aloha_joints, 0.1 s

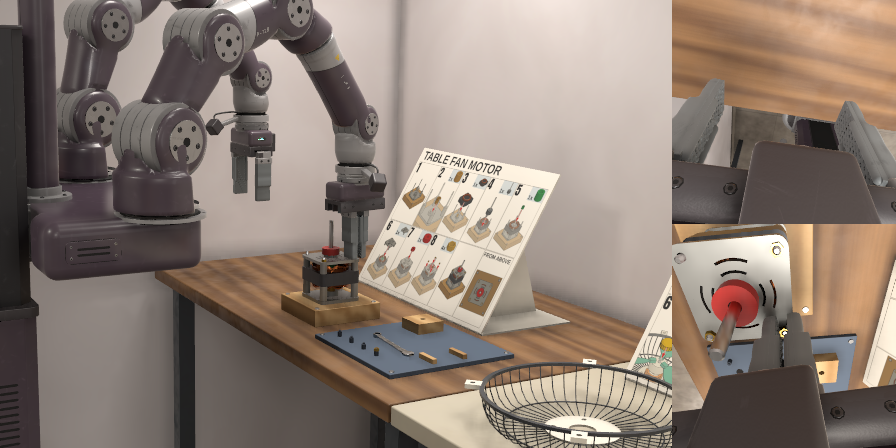R joints -21 33 27 80 -2 40 -73, 474 -31 111, 1 -2 -100, 99 10 1, 7. L joints 16 13 32 95 0 40 -16, 422 291 173, 0 0 -100, 0 -100 0, 94. Torso joints 722. Base. Camera -441 -1586 493, 48 86 -18, 87 -49 2
[0.275, 0.220, 0.559, 1.654, 0.005, 0.704, -0.278, 1.00, -0.375, 0.569, 0.478, 1.398, -0.031, 0.695, -1.276, 0.07, 0.722, 0.000, 0.000, 0.000]

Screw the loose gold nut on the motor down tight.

[0.275, 0.219, 0.560, 1.654, 0.005, 0.703, -0.278, 1.00, -0.371, 0.570, 0.478, 1.394, -0.021, 0.699, -0.770, 0.00, 0.722, 0.000, 0.000, 0.000]
